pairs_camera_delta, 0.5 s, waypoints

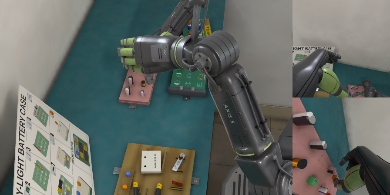R -38 -143 1507, 16 4 99, -98 -10 16, 22, tips 15 21 124, 15 73 125, 7 44 74, -10 40 66, -22 39 59. L 9 -121 909, -4 -20 98, 99 -10 1, 96, tips 15 12 123, 21 -106 124, 4 -106 125, -13 -107 122, -28 -104 102. Base. Camera 1022, -5 -70 -71

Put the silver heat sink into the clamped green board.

R: position x=+0 y=+9 z=+23 grip=-12 thumb thumb_x=+0 thumb_y=+8 thumb_z=+0 index index_x=-1 index_y=-11 index_z=+0 middle middle_x=+0 middle_y=+0 middle_z=-1 ring ring_x=+0 ring_y=+0 ring_z=-1 little little_x=+0 little_y=+0 little_z=+0 | L: position x=+0 y=+0 z=+0 rotation rx=-0.1 ry=+0.0 rz=+0.0 | base forward=+0 left=+0 turn_left=+0.0
